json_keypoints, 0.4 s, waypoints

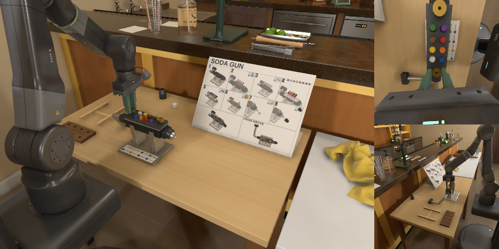R 421 28 935, 0 0 -100, -99 -13 0, 24. Base. Camera -220 -609 1416, 72 44 -54, 51 -86 -2
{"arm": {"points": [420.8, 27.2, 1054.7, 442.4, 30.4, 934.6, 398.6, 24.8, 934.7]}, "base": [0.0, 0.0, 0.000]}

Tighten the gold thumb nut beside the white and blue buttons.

{"arm": {"points": [420.6, 27.2, 1054.5, 428.0, 20.7, 934.5, 413.5, 34.4, 934.6]}, "base": [0.0, -0.1, 0.000]}
